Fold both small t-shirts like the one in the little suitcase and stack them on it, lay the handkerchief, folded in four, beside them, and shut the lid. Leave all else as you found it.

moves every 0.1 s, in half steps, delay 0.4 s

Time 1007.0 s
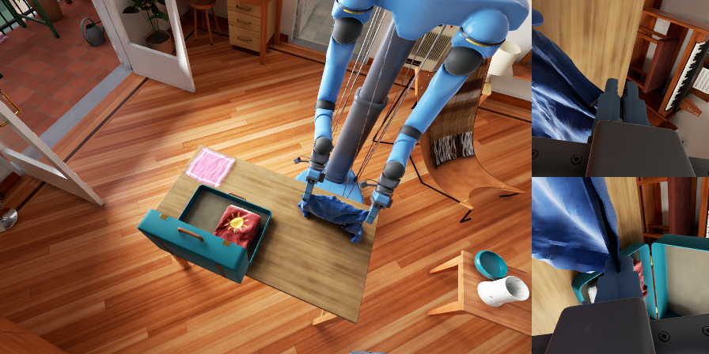C558 R554763387477572435472431433003e581738501 L616763361470572438473431433007e677739462

R512500526 L511500527 B514500500
R511498525 L511500527 B514500500
R509500523 L511500525 B513500500
R509500523 L510500522 B512500500
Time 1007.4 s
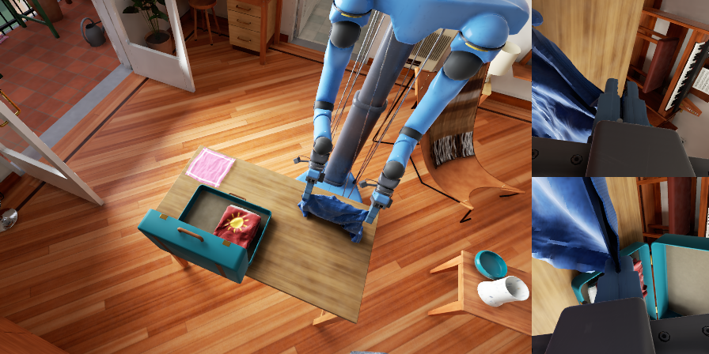C558 R554763387477572435472431433003e580739502 L616763361470572437473431433007e678739461

R508500522 L509498521 B511500500
R507498519 L507498519 B510500500
R509500518 L507500516 B509500500
R507498516 L507500516 B509500500
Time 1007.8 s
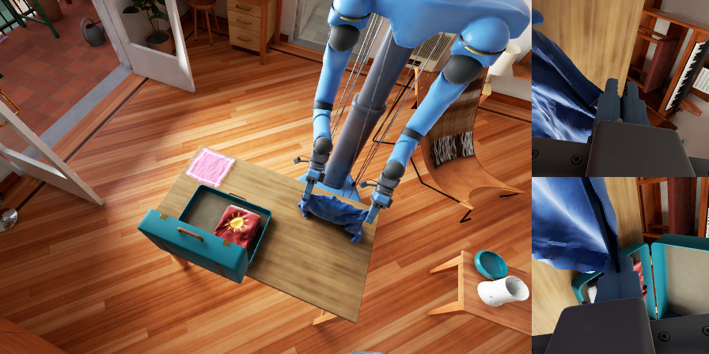C558 R554763387477572435472431433003e578739502 L616763361470572438473431433007e679739461

R506500515 L506500515 B508500500
R505500512 L505500512 B506500500
R505500510 L505500510 B505500500
R504498508 L504498508 B504500500
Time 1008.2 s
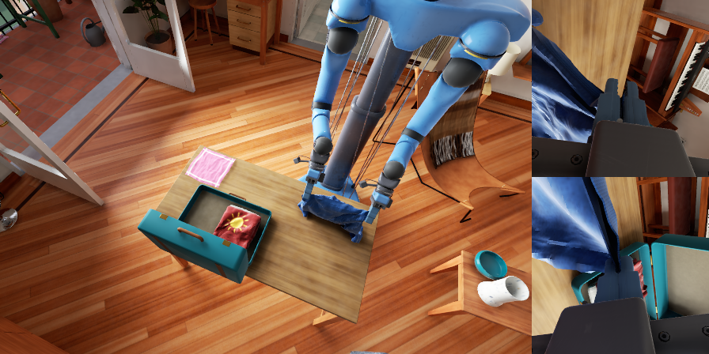C558 R554762387477572435472431433003e577739502 L616763361470572437473431433007e680739460

R502498507 L502498507 B503500500
R502500504
L500500503
hold
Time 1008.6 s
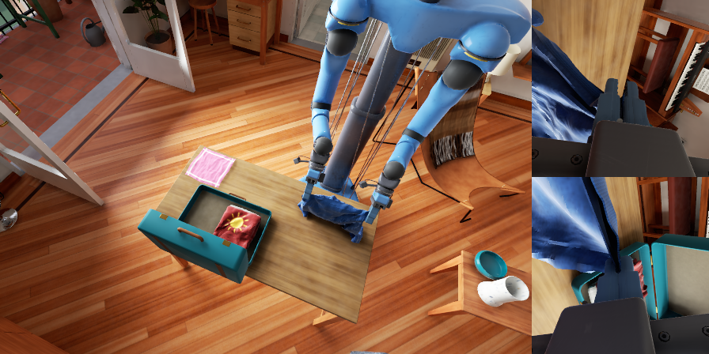C558 R554763387477572435472431433003e576739502 L616763361470572438473431433007e680739460

hold
hold
hold
hold
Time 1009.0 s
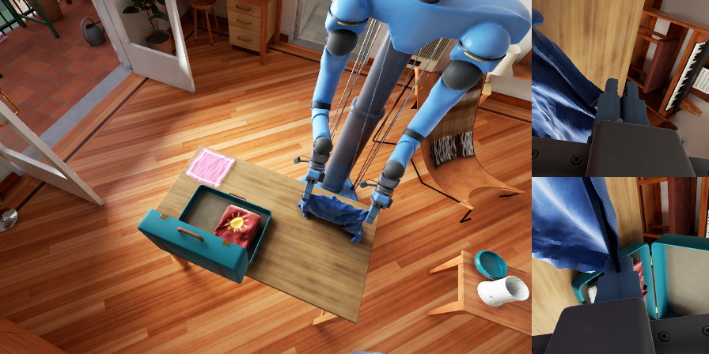C558 R554763387477572435472431433003e576739502 L616763361470572438473431433007e680739460

L500498500
hold
Re500510497 Le498510499
R500498500e500516494 Le497516497
Re500520494 Le497520495
Re500522494 Le495522493
Re499528492 L500498500e495528493
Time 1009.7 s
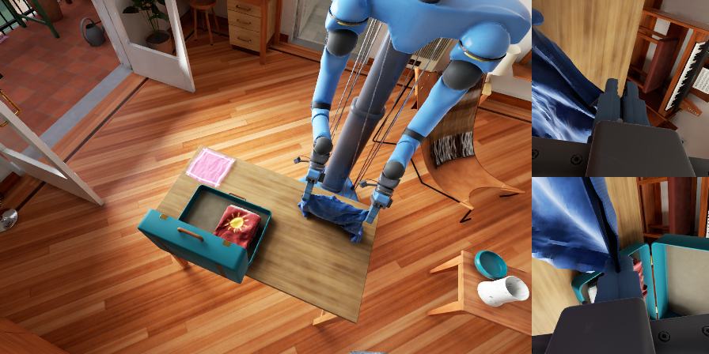C558 R554763387477572435472431433003e576739502 L616763361470572438473431433007e680739460

R500498500e499530489 Le494532492
Re498534487 Le492534491
Re497536485 Le492536488
R500498500e499540483 Le489540485
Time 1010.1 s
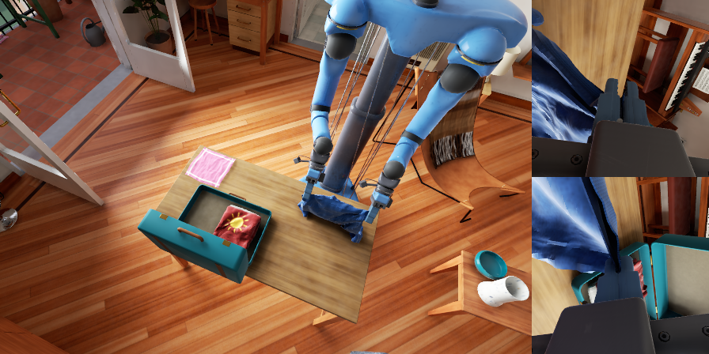C558 R554763387477572435472431433003e576743501 L616763361470572438473431433007e680743459

Re498542480 Le487542484
R500498500e498542477 Le487542484
Re498540477 Le487540481
Re497540476 Le486540480
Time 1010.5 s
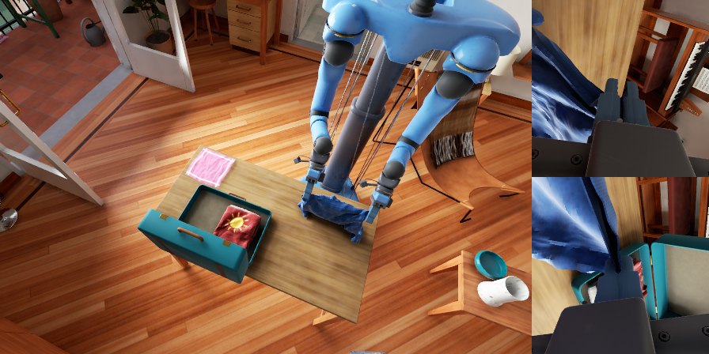C558 R554762387477572435472431433003e576751498 L616763361470572438473431433007e678750457

Re496540473 Le484540479
Re496540473 Le484540479
Re498538472 Le482538477
R500500500e496538471 Le481538476
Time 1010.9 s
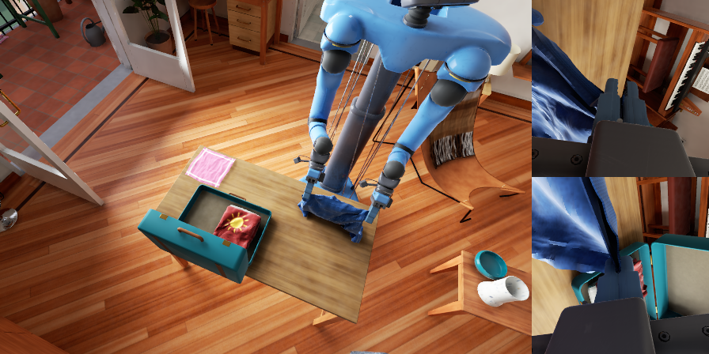C558 R554762387477572435472431433003e575760494 L616762361470572437473431433007e675760453

Re496538468 Le482538475
Re497536466 L500500500e481536473
Re497536466 Le479536472
R500500500e496532468 Le482532475
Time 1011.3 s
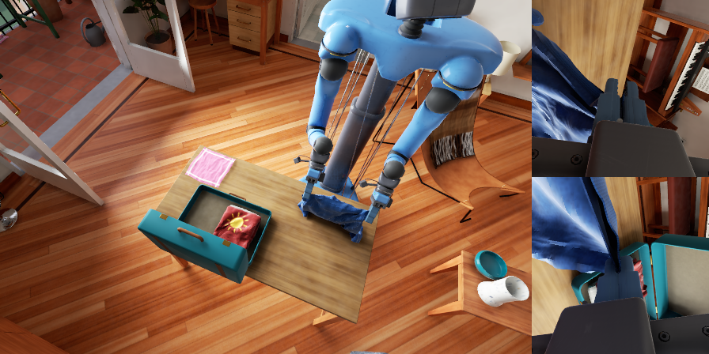C558 R554762387477572435472431433003e575769488 L616762361470572437473431433007e672769448

Re498524475 L500500500e484524479
Re497518479 Le487518484
Re499514483 Le490514487
hold
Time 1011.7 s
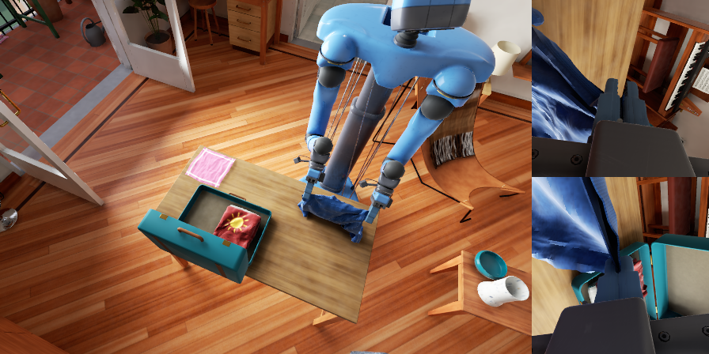C558 R554762387477572435472431433003e574777481 L616762361470572437473431433007e668777443

R500502500e498508493 Le495508493
L502502501
hold
L500500500
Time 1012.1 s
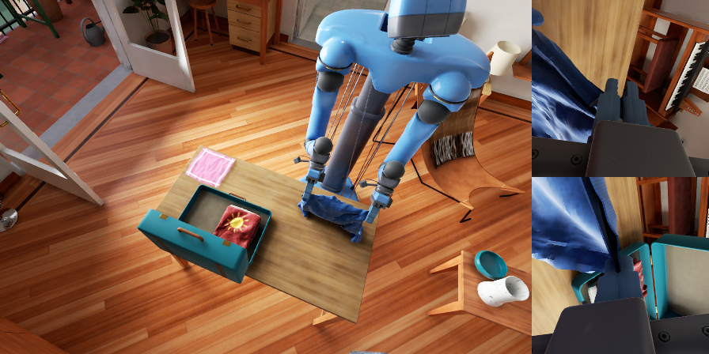C558 R554762387477572435472431433003e573781476 L616762361470572437473431433007e664781439

hold
hold
hold
hold
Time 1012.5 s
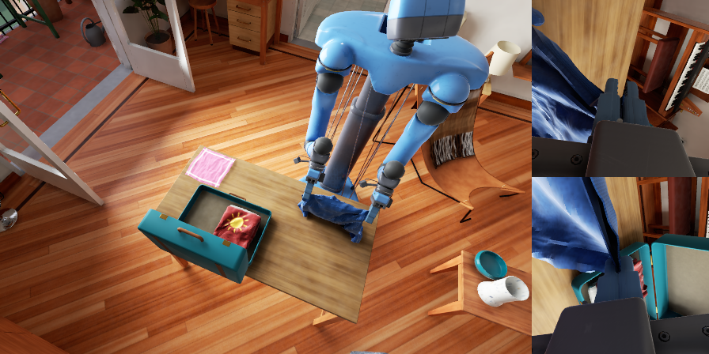C558 R554762387477572435472431433003e573782475 L616763361470572438473431433007e664782438

hold
R491518479503500500500 L491518479503500500500
R482534459504500498500 L482534456504500498500
R477540449505500497500 L479540448505500497500
R477542449507500498500 L480540449507500498500
R479540451507500498500 L480540452507500498500
R480538452504500498500 L480538452505500497500
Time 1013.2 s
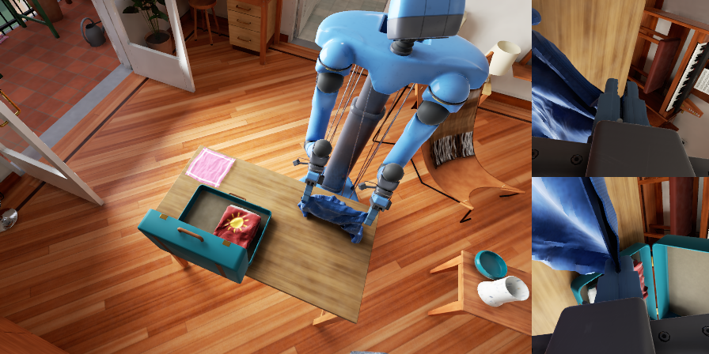C558 R552765384478573436472432432003e573782474 L615765358471573438473432432007e664782437

R481538455504500498500 L481538455505500497500
R482540456507500498500 L482538456504500498500
R482540459507500498500 L484540457507500498500
R484540463507500498500 L484540460508500496500
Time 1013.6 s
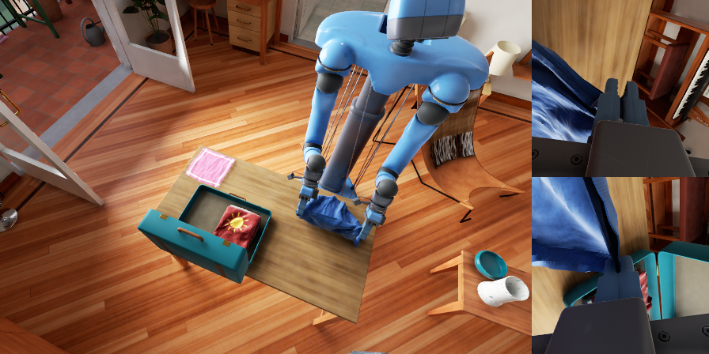C558 R547774372479577440471436429003e571781469 L610775346472577442471436429007e661781432

R486538464508500496500 L486538464508500496500
R487538466508500496500 L486538467507500498500
R487538466508500496500 L487538466507502498500
R486538467508500496500 L487538466508502496500
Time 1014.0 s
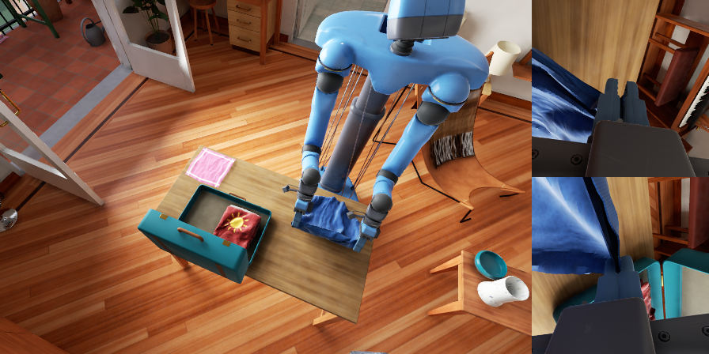C558 R543784362480580444470440426003e569779463 L606784336474580446470440426007e658779426

R486538467507500498500 L487538466508500496500
R486538467507500498500 L486538467508500496500
R486538467507500495500 L486538467508500496500
R487538468508500496500 L486538470508500496500
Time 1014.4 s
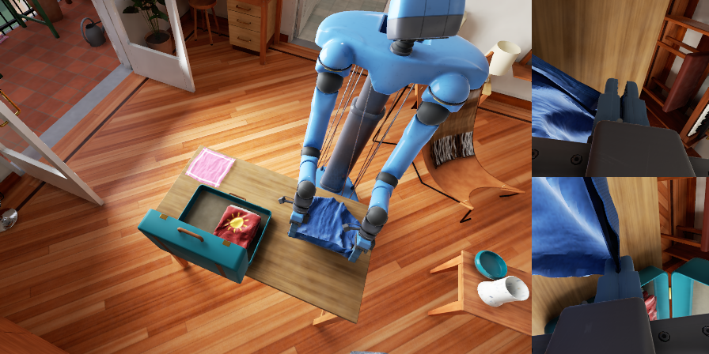C558 R540793354483584449468446422003e567776456 L603792328476584451468446422007e655776420

R489538473507500498500 L489538473507500498500
R492536475505500497500 L491536477507500498500
R492536478505500497500 L492536478505500497500
R493534481507500498500 L491536479505500497500
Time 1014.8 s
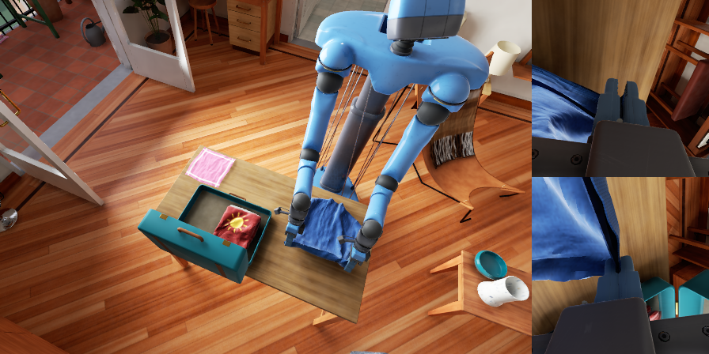C558 R537802347485588454467452419003e564772450 L600801321478588457466452419007e652772413

R491536482507500498500 L493534481507500498500
R490536481507500498500 L493534481507500498500
R491536479505500497500 L491536479507500498500
R491534479505500497500 L491536479505500497500
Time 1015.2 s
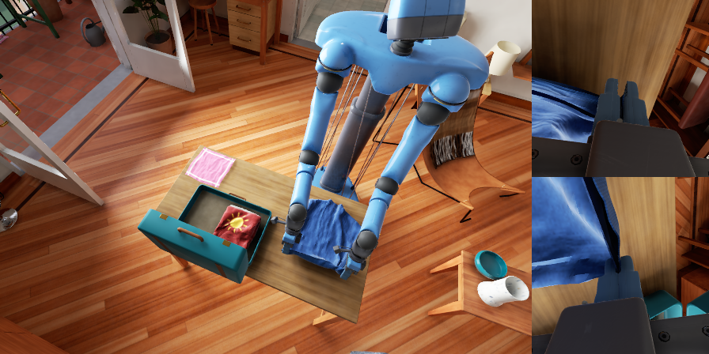C558 R535810341487590459466457416003e562768443 L597810315481590462465457417007e649768407

R491536479507500498500 L491536479505500497500
R493532481507500498500 L491532482507500498500
R496518489 L496518489
R498506499
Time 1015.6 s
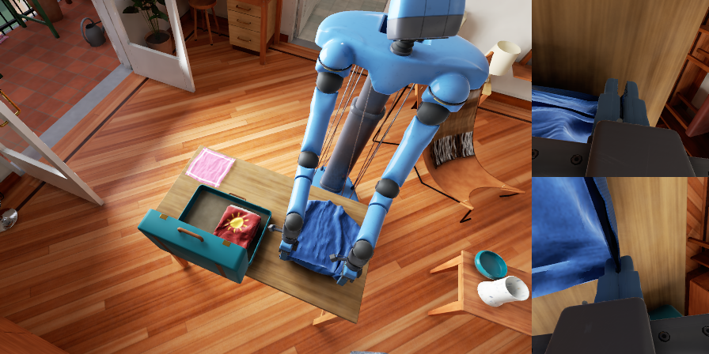C558 R533819337489592464465462414003e560762436 L595818311482593467465462414007e646762401

hold
hold
R502498501
hold
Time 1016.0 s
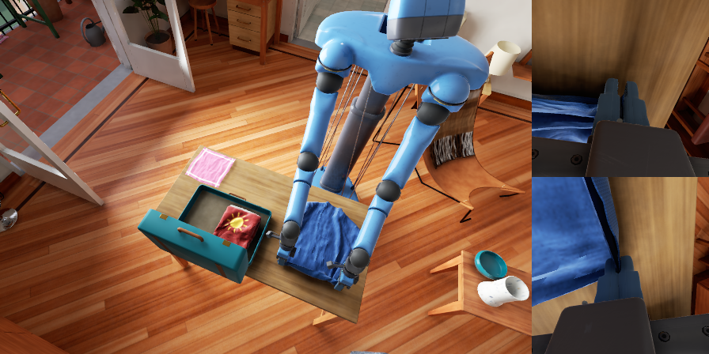C558 R531824333490594467464466413003e558755429 L594824307484594470464466413007e642755394

hold
L500500500
hold
R500498500500500500507 L500498500500500500504
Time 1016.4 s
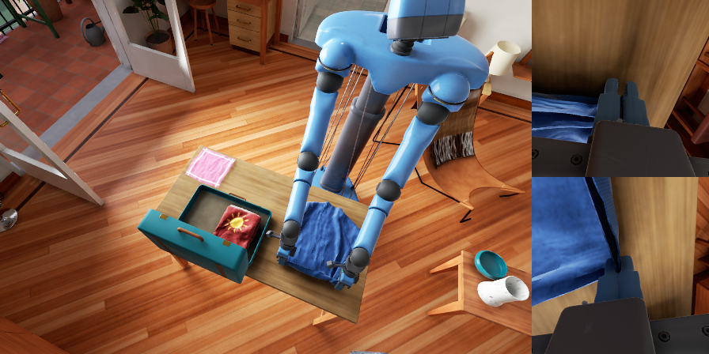C558 R531824334490594467465466413003e558755429 L594824308484594470464466413007e642755394

R498500499 L500500497
R497500497500500500517 L501500496500500500515
R497500497 L501500496
R497500495 L501502496
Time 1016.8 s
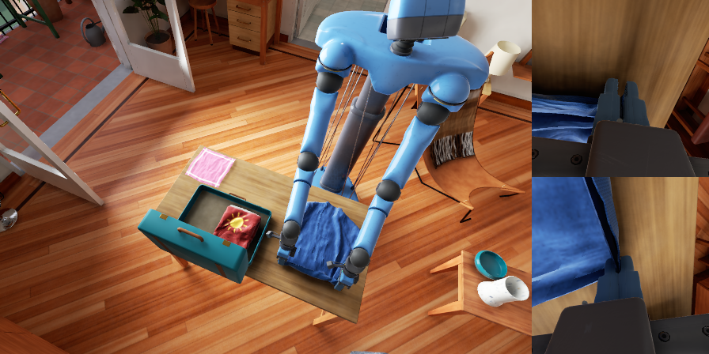C558 R531824334490594467465466413003e558755429 L594824308484594470464466413007e642755394

R495500490497500500500 L501500490497500500500
R493498486496500502500 L501498483495500503500
R493498484495500503500 L502498479495500503500
R493498481493500502500 L501498477493500502500
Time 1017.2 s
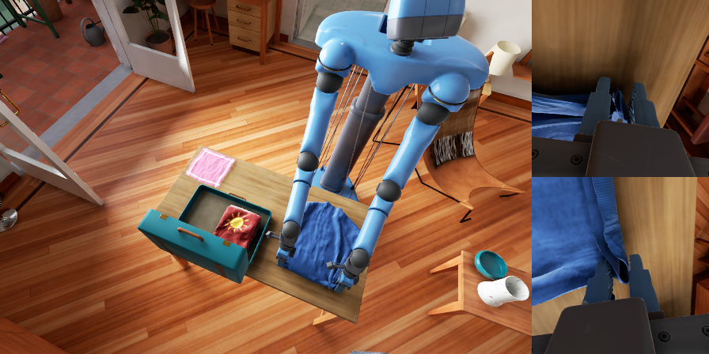C558 R531825333490594467465466413020e557754428 L594824307484594470464466413022e642754393

R491500482493500502500 L501498480493500502497
R492496485493502502505 L503494481494500500510
R495472493493510499500 L505472488493508499504
R500448503490516497510 L506448500490516497510
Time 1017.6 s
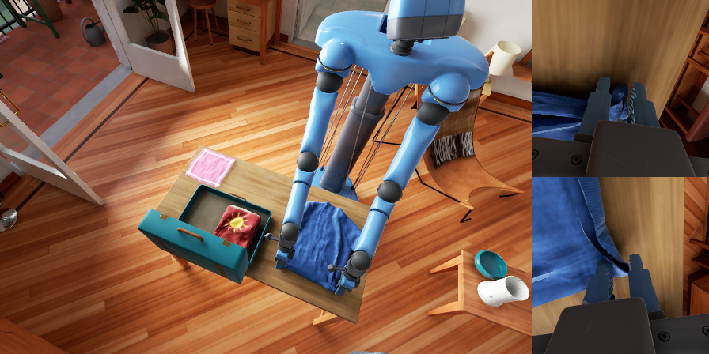C558 R529824330489593464465462414020e557751426 L594824303482593467465462414022e642752391

R504438508488520495500 L508440506487520494500
R502440507490520494500 L506442505487520494500
R502464504 L505466504493512496500
R499492502498502499500 L502490501
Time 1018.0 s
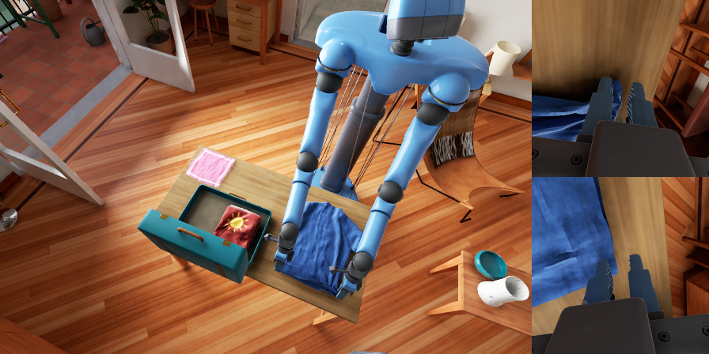C558 R528820327487590459461458418020e556751426 L595820299481591462461458418019e642752391

R498502499
hold
hold
L500498500
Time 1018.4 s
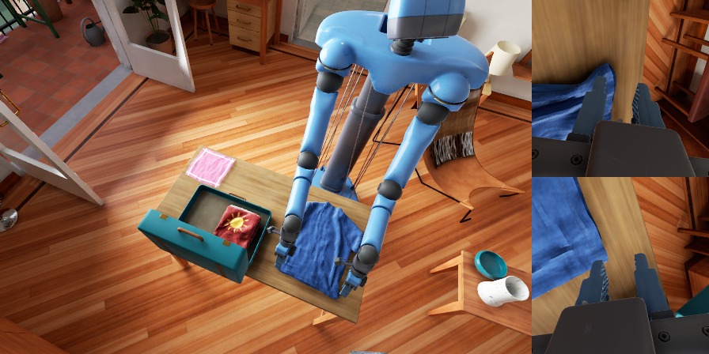C558 R528810328485588455451454426030e558757431 L596810300479588458451453427030e645758396

hold
hold
hold
R508488522500512494503 L509486521497514495503
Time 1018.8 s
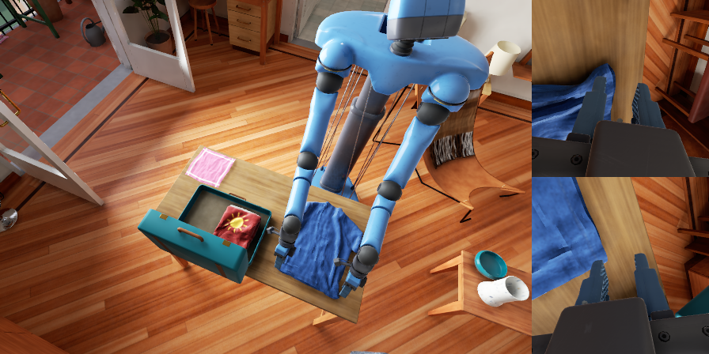C558 R528811328485588455451454426030e558758431 L596811300479588458451454426030e645758396

R516474543499522489505 L516474543496526489505
R520468551499522489500 L521470552496530486500
R519466552499522489507 L521468552496530486503
R517470551500524487500 L520470551497530485500
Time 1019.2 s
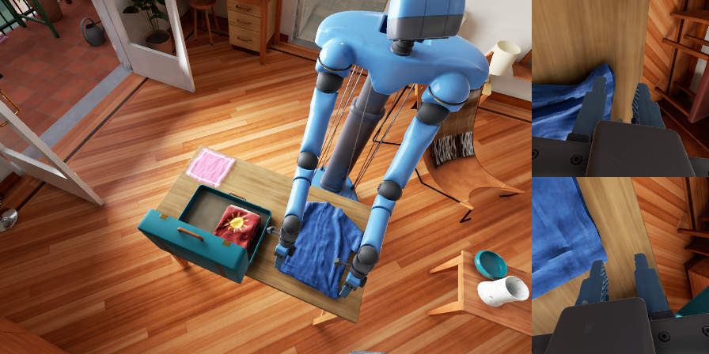C558 R528810329485588456450455426030e558758431 L596810300479588458449454427030e645758396

R517472548500524487503 L517472548497530485500
R518472547500524487500 L518472547497530485500
R517470548499524489500 L520472548497530485505
R518470550499524489500 L521470549496530486500
